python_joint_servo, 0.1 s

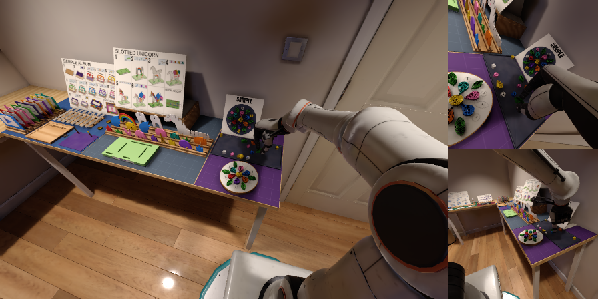R joints -6 1 117 24 39 -65, 582 146 68, 1 0 -100, 80 61 1, 0, tips 20 53 176, 22 87 178, 9 62 98, -14 58 88, -30 57 79. Torso joints 324. Camera 19 177 611, 68 17 -71, 25 -97 0
arm.servo_j([-0.113, 0.021, 2.035, 0.419, 0.676, -1.133])
arm.gripper.move(0.000)
arm.move_thumb(0.020, 0.053, 0.176)
arm.move_index(0.022, 0.087, 0.178)
arm.move_middle(0.009, 0.062, 0.098)
arm.move_ring(-0.014, 0.058, 0.088)
arm.move_little(-0.030, 0.057, 0.079)
torso.move(0.324)

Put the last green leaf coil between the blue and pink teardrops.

arm.servo_j([-0.124, -0.038, 2.100, 0.475, 0.769, -1.333])
arm.move_thumb(0.021, 0.057, 0.175)
arm.move_index(0.023, 0.083, 0.177)
arm.move_middle(0.008, 0.062, 0.098)
arm.move_little(-0.030, 0.057, 0.080)
